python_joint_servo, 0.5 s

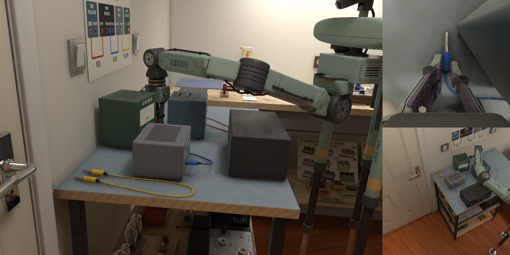R joints -15 109 96 68 -113 -92 95, 800 -214 20, -5 -2 -100, -54 84 1, 13. Torso joints 610. Base. Camera 987 935 386, -25 -92 -31, -97 25 4
arm.servo_j([-0.265, 1.907, 1.680, 1.188, -1.974, -1.608, 1.663])
arm.gripper.move(0.013)
torso.move(0.610)
base.move(0.000, 0.000, 0.000)

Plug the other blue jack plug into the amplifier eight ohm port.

arm.servo_j([-0.241, 1.941, 1.654, 1.121, -1.992, -1.669, 1.679])
arm.gripper.move(0.000)
